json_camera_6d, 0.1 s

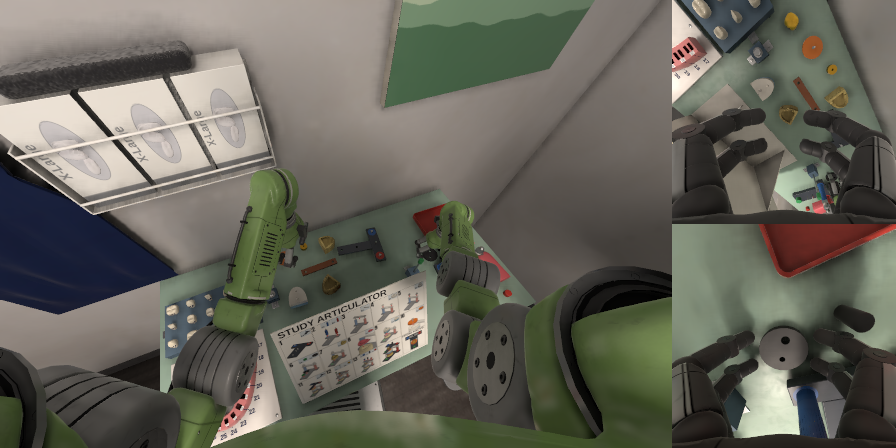R 371 115 965, 0 56 83, 100 2 -1, 62, tips 18 -39 140, 18 40 141, -18 39 140, -18 -39 140. L -121 74 687, 0 56 83, 26 -80 54, 37, tips 18 26 130, 18 -26 131, -18 -26 130, -18 26 130. Base. Head -7 56. Camera 1674, 0 -56 -83
{"right": {"position": [0.371, 0.115, 0.965], "rotation": [0.017, -0.825, 0.564, 1.000, 0.016, -0.006], "gripper": 0.062, "thumb": [0.018, -0.039, 0.140], "index": [0.018, 0.040, 0.141], "middle": [-0.018, 0.039, 0.140], "ring": [-0.018, -0.039, 0.140]}, "left": {"position": [-0.121, 0.074, 0.687], "rotation": [-0.965, -0.219, 0.147, 0.263, -0.799, 0.540], "gripper": 0.037, "thumb": [0.018, 0.026, 0.130], "index": [0.018, -0.026, 0.131], "middle": [-0.018, -0.026, 0.130], "ring": [-0.018, 0.026, 0.130]}, "base": [0.000, 0.000, 0.000], "head": [-0.120, 0.972]}

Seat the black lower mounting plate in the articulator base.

{"right": {"position": [0.371, 0.117, 0.966], "rotation": [0.016, -0.826, 0.563, 1.000, 0.015, -0.007], "gripper": 0.062, "thumb": [0.018, -0.039, 0.140], "index": [0.018, 0.040, 0.141], "middle": [-0.018, 0.038, 0.140], "ring": [-0.018, -0.039, 0.140]}, "left": {"position": [-0.121, 0.075, 0.687], "rotation": [-0.965, -0.218, 0.147, 0.263, -0.800, 0.540], "gripper": 0.036, "thumb": [0.018, 0.026, 0.129], "index": [0.018, -0.026, 0.130], "middle": [-0.018, -0.025, 0.130], "ring": [-0.018, 0.026, 0.130]}, "base": [0.000, 0.000, 0.000], "head": [-0.119, 0.972]}
